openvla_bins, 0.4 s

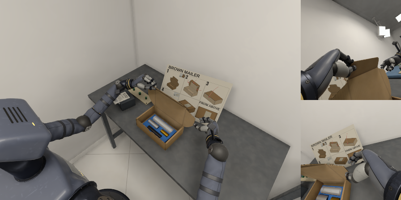R 248 117 822, -48 -15 86, 82 -41 39, 30, tips 14 24 124, 23 69 125, 6 69 125, -10 40 66, -22 39 59. L 24 -73 910, 89 45 -2, -36 74 57, 0, tips 23 -44 123, 25 -58 127, 8 -48 123, -10 -43 56, -22 -41 51. Base. Camera 865, -1 -70 -71

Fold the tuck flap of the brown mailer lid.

128 128 128 128 128 128 80 128 128 128 128 128 128 128 128 128 128 128 128 128 128 128 123 152 143 172 157 115 0 127 129 128 128 128 128 127 130 126 128 128 128 128 128 128 128 128 128
